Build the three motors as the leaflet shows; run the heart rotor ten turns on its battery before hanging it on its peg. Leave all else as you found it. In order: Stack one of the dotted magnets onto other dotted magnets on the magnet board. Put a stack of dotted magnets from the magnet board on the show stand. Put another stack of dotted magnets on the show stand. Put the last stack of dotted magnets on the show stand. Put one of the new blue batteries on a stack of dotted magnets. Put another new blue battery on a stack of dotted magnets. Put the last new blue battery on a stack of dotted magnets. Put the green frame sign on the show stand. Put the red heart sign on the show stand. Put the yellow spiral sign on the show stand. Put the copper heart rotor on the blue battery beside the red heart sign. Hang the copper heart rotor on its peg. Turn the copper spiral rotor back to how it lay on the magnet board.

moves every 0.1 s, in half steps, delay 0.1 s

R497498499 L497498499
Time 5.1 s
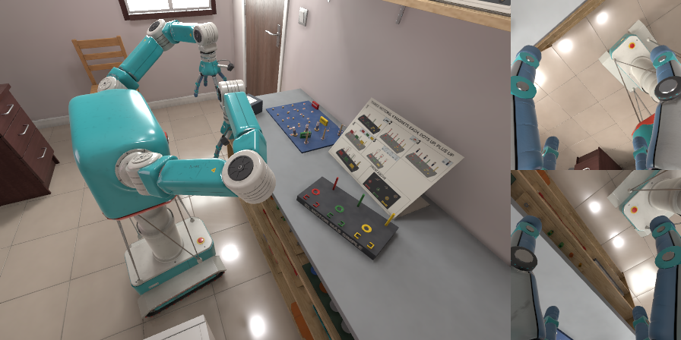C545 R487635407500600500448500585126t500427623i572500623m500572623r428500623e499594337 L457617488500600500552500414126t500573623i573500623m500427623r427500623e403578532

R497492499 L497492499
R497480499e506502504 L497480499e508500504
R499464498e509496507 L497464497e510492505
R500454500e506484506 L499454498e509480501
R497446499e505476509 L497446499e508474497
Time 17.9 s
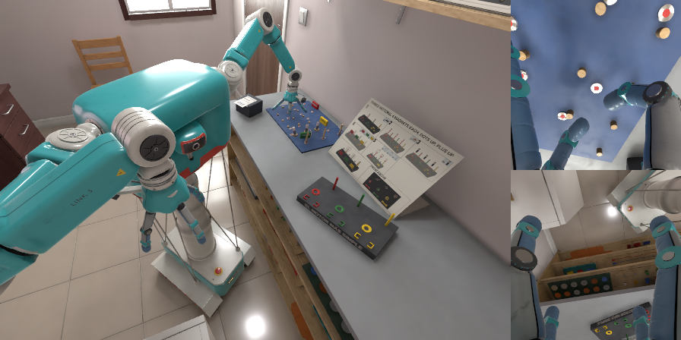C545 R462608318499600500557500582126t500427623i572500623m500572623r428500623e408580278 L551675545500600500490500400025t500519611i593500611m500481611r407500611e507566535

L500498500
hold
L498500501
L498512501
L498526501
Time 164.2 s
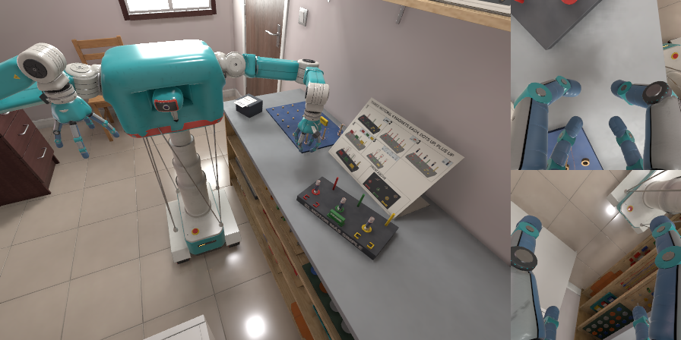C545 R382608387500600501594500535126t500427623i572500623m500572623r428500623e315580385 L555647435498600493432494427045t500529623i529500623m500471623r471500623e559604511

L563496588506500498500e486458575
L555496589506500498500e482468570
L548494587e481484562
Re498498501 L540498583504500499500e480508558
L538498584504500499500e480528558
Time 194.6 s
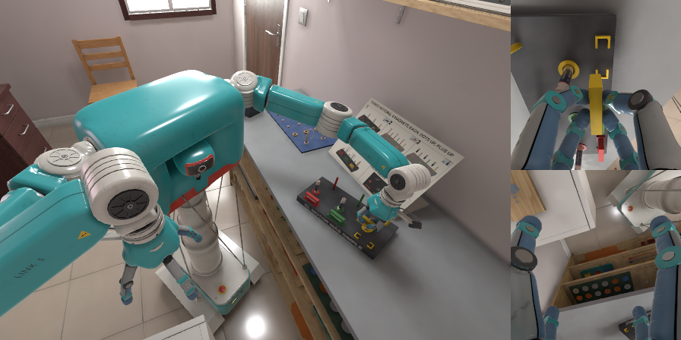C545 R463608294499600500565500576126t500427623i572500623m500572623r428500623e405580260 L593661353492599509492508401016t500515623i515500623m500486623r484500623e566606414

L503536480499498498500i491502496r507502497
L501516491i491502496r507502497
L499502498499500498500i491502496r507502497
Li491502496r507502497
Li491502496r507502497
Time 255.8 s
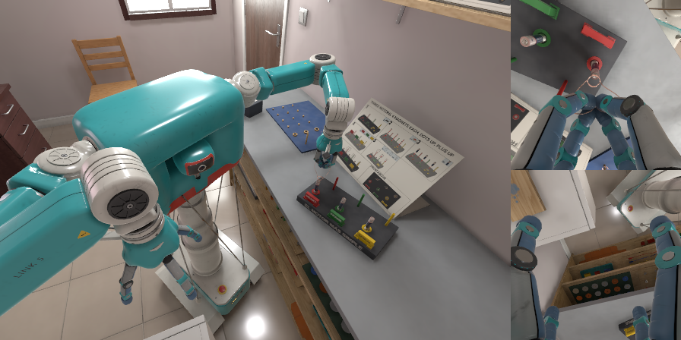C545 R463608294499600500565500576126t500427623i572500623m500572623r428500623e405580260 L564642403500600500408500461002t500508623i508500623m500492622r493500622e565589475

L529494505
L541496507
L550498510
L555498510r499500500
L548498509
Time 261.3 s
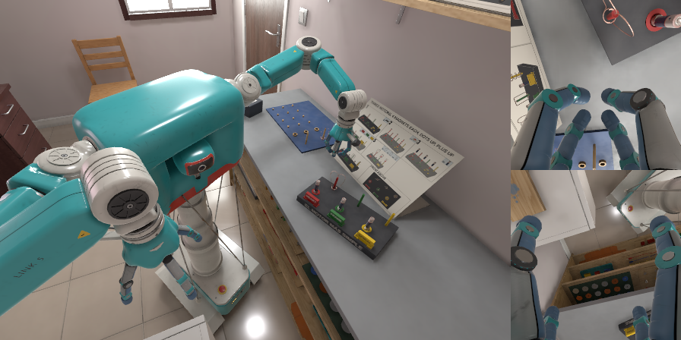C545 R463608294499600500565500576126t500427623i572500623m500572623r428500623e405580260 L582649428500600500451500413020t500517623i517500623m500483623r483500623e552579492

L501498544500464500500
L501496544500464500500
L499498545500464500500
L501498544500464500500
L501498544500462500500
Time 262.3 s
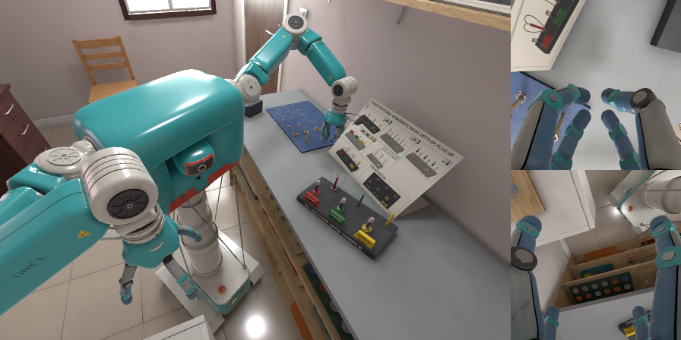C545 R462608294499600500565500576126t500427623i572500623m500572623r428500623e405580260 L582649452500600500520500402020t500517623i517500623m500483623r483500623e538564499

L501496544500464500500
L499498545500464500500
L498500543500464500500e481490507
L501502544500464500500
L500506542500466500500
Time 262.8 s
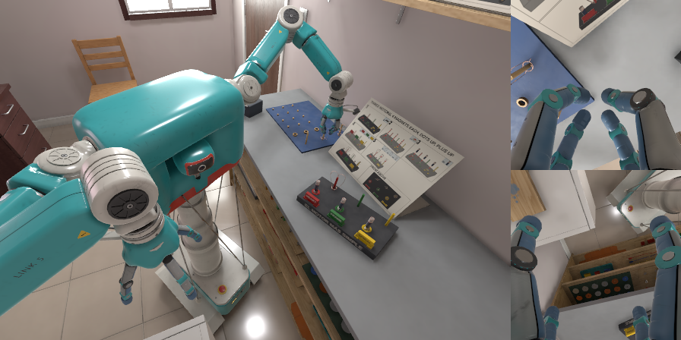C545 R462608294499600500565500576126t500427623i572500623m500572623r428500623e405580260 L582649464500600500552500415020t500517623i517500623m500483623r483500623e532559500

L499510539500470500500
L500510530500476500500
L500510523500482500500
L500508519500484500500
L503512527502478499500
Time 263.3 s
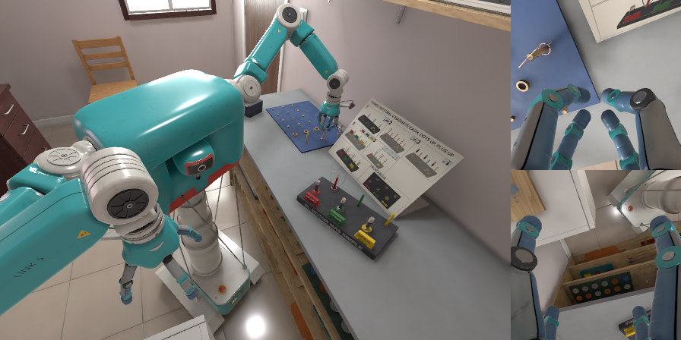C545 R463608294500600500565500576126t500427623i572500623m500572623r428500623e405580260 L582652473500600499572499431020t500517623i517500623m500483623r483500623e530557501

L508516535502470499500
L511516538500466500500
L514512540500464500500
L517512541500462500500
L517512541500464500500
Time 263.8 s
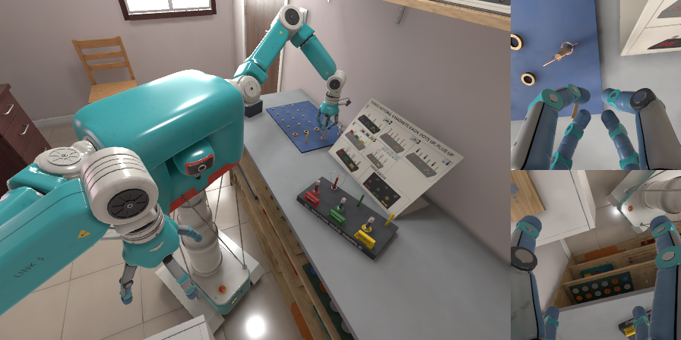C545 R463608294500600500565500576126t500427623i572500623m500572623r428500623e405580260 L585656482500600500589500454020t500517623i517500623m500483623r483500623e531558501

L516510539500464500500
L518510538500464500500
L516508533500470500500
L511506524500478500500
L505502513
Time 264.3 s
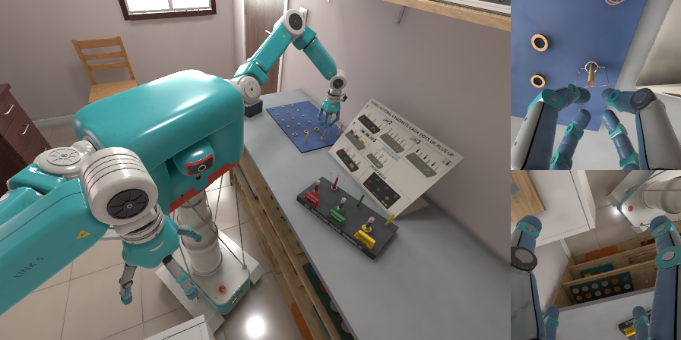C545 R462608294500600500565500576126t500427623i572500623m500572623r428500623e405580260 L590659493500600500599500486020t500517623i517500623m500483623r483500623e534561501

hold
hold
L501506502500494500500
L501514504500492500500
L501516502500494500500
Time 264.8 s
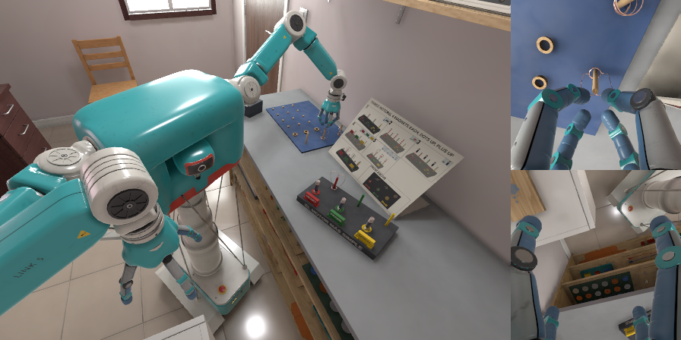C545 R462608294500600500565500576126t500427623i572500623m500572623r428500623e405580260 L590661494500600500600500492020t500517623i517500623m500483623r483500623e535562501

L498516501
L498516501
L500514500
hold
L499500503
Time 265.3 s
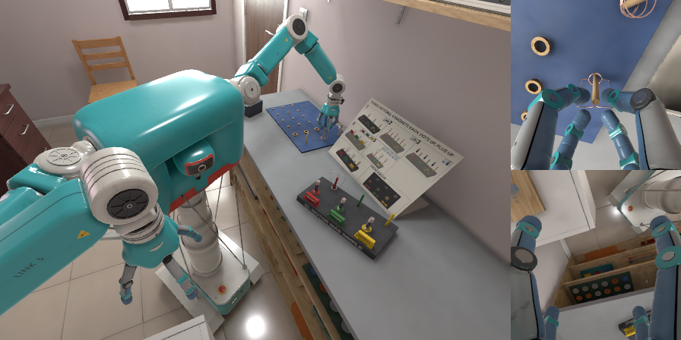C545 R462608294500600500565500576126t500427623i572500623m500572623r428500623e405580260 L591666495500600500600500495020t500517623i517500623m500483623r483500623e537565501

hold
hold
Lt500496500i496500500m500505500r505500500
Lt500495500m500506500r506500500
Lt500495500i496500500
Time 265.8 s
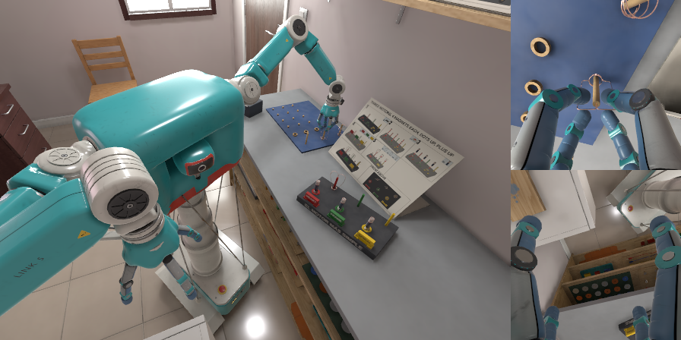C545 R463608294499600500565500576126t500427623i572500623m500572623r428500623e405580260 L591666495500600500600500495017t500515623i516500623m500485624r484500624e537565501

Lt500495500i495500500m500505499r506500499
Lt500496500i495500500
Lt500499499i499500499r502500499
Lt500499499i498500499m500503499r503500499
Lt500499500i498500500m500501500r501500500
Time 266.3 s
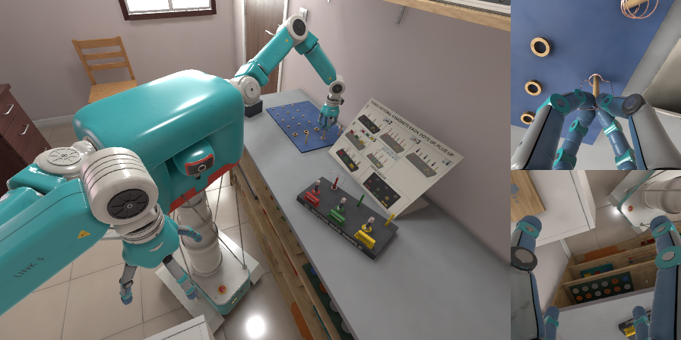C545 R462608294499600500565500576126t500427623i572500623m500572623r428500623e405580260 L591666495500600500600500495006t500510623i511500623m500490623r491500623e537565501

Lt500498500i498500500r501500500
Lt500499500m500501500
Lt500499499m500502499r502500499
Li499500499
Lt500499500
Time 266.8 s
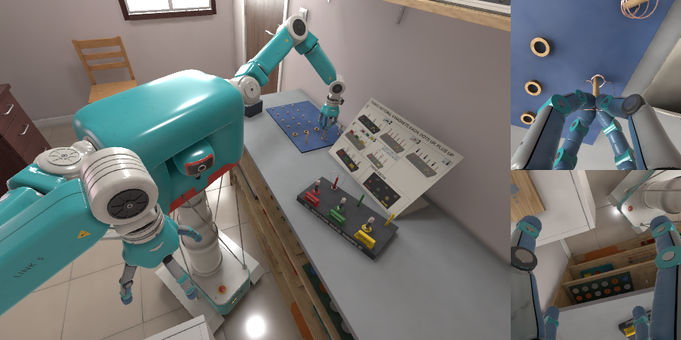C545 R462608294499600500565500576126t500427623i572500623m500572623r428500623e405580260 L591666495500600500600500495004t500508622i509500623m500491623r492500623e537565501

hold
L500494500
L500488500
L500482500i499500500
L498478501
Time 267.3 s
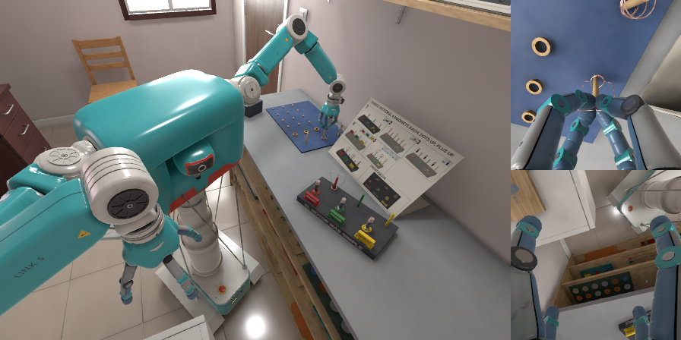C545 R463608294499600500565500576126t500427623i572500623m500572623r428500623e405580260 L591665495500600500600500495003t500508623i509500622m500492623r492500622e537565501

L497476499
L499478498
L500484500
hold
hold
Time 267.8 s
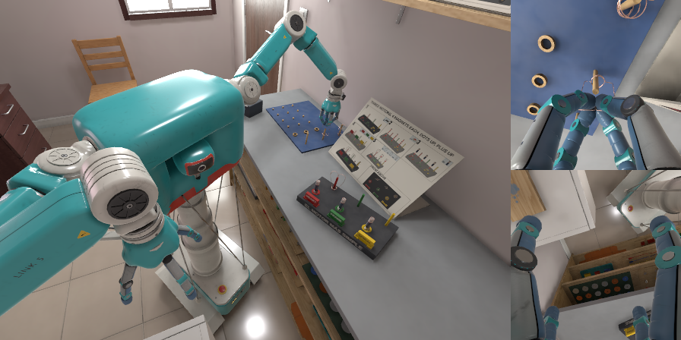C545 R462608294499600500565500576126t500427623i572500623m500572623r428500623e405580260 L591660495500600500600500495003t500508623i509500623m500492623r492500622e535562500

hold
L500482500
L500464500
L498452501
L497450499
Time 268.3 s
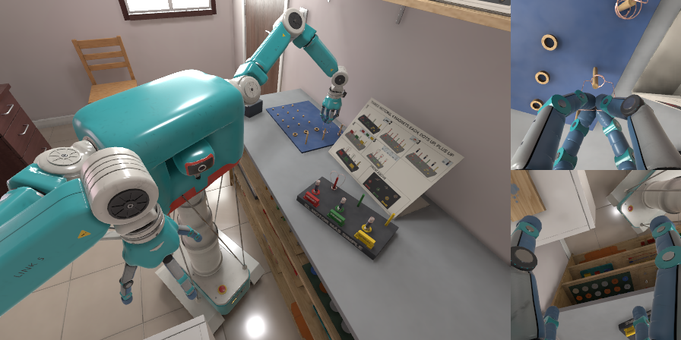C545 R463608294499600500565500576126t500427623i572500623m500572623r428500623e405580260 L591655494500600500600500495003t500508623i509500623m500492623r492500622e533560500

L497464491
L495482479
L488490460
L482490443e494494500
L479484429e494494500
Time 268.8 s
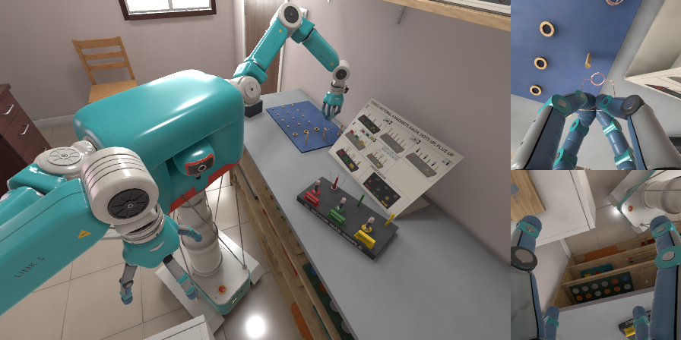C545 R463608294499600500565500576126t500427623i572500623m500572623r428500623e405580260 L589649488500600500600500495003t500508623i509500623m500492623r492500622e530556500

L479480423e497494499
L484482429
L491484439
L497484455
L500482464
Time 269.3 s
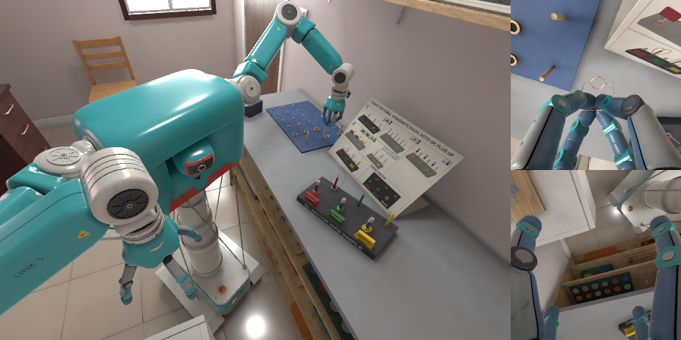C545 R463608294499600500565500576126t500427623i572500623m500572623r428500623e405580260 L585644468500600500600500495003t500508623i509500623m500492623r492500622e530555499

L503484461
L507486453
L510492439
L514496425
L516498412
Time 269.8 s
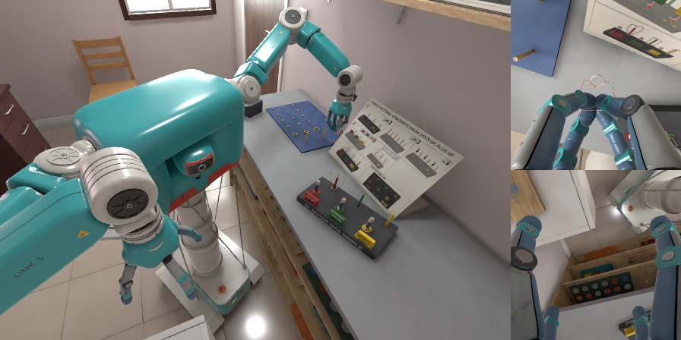C545 R462608294500600500565500576126t500427623i572500623m500572623r428500623e405580260 L587641455500600500600500495003t500508623i509500623m500492623r492500622e535560499

L515500405
L516500401
L517498398
L515498399
L516498401
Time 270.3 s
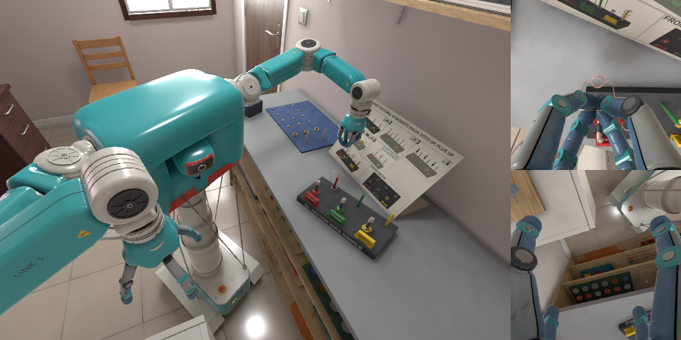C545 R463608294500600500565500576126t500427623i572500623m500572623r428500623e405580260 L592642428500600500600500495003t500508623i509500623m500492623r492500622e553582492

L516498401
L516498401
L515498404500500500500
L514500406
L512502415
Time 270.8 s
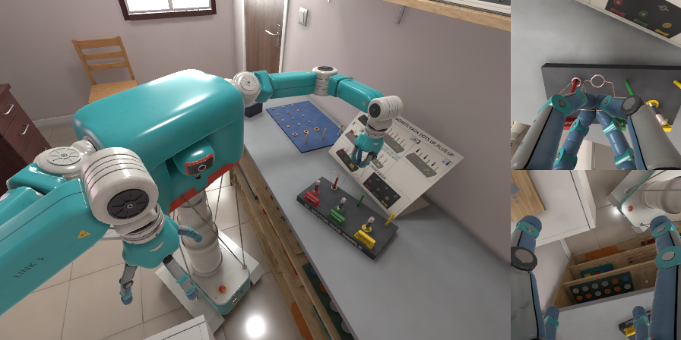C545 R463608294500600500565500576126t500427623i572500623m500572623r428500623e405580260 L597642401500600500600500495003t500508623i509500623m500492623r492500622e567597469

L511504428
L509506448
L504506464
L502504480
L501502491
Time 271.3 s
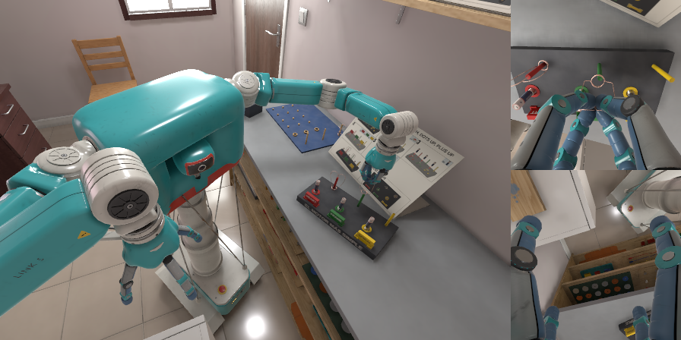C545 R463608294499600500565500576126t500427623i572500623m500572623r428500623e405580260 L600644386500600500600500495003t500508623i509500623m500492623r492500622e571601451

hold
hold
hold
hold
L499498503
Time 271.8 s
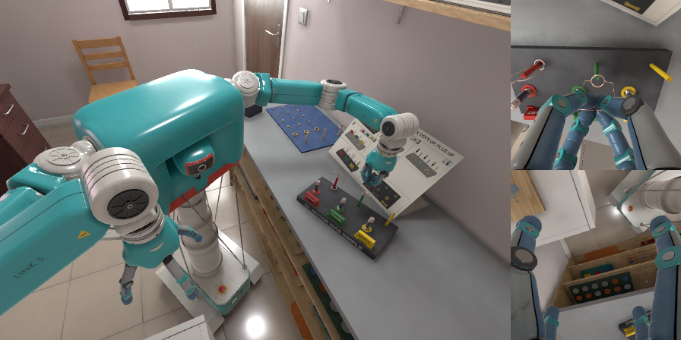C545 R463608294499600500565500576126t500427623i572500623m500572623r428500623e405580260 L600644385500600500600500495003t500508623i509500623m500492623r492500622e571602450

L499500503
L499500503
L499502503
L499508503
L499516503
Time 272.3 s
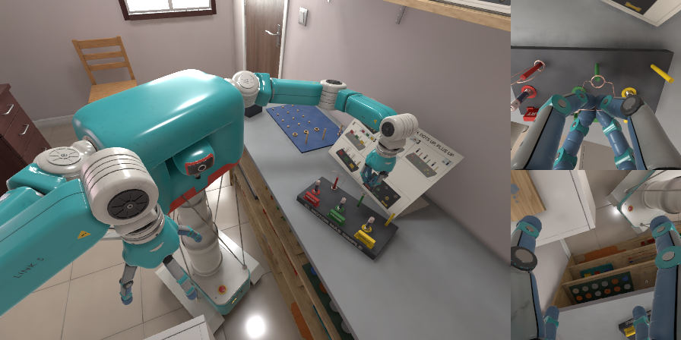C545 R463608294499600500565500576126t500427623i572500623m500572623r428500623e405580260 L600645385500600500600500495003t500508623i509500623m500492623r492500622e571602450

L498526501
L499534498
L500540500
L500542500
L500534500
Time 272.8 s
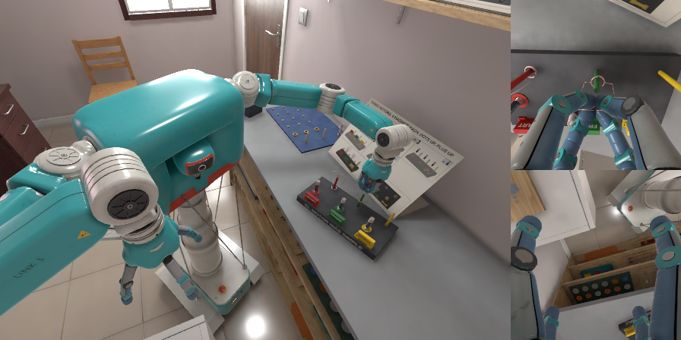C545 R463608294499600500565500576126t500427623i572500623m500572623r428500623e405580260 L600655385500600500600500495003t500508623i509500623m500492623r492500622e571606450

L500522500
L500512500
L498508501
L498504501
hold
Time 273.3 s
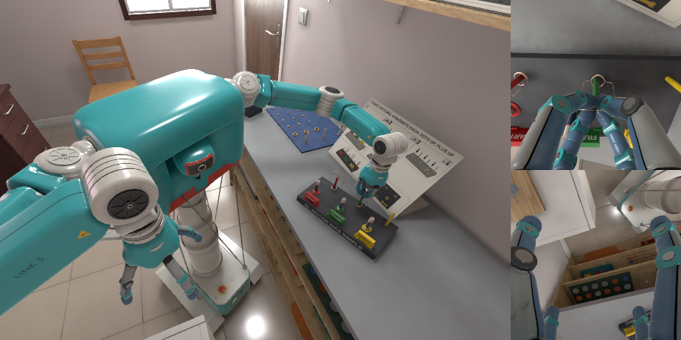C545 R463608294499600500565500576126t500427623i572500623m500572623r428500623e405580260 L600660385500600500600500495003t500508623i509500623m500492623r492500622e570609450

hold
hold
Lt500502500i501500500m500499500r499500500
Lt500506500i505500500m500495500r495500500
Lt500508501i508500501m500492501r492500501
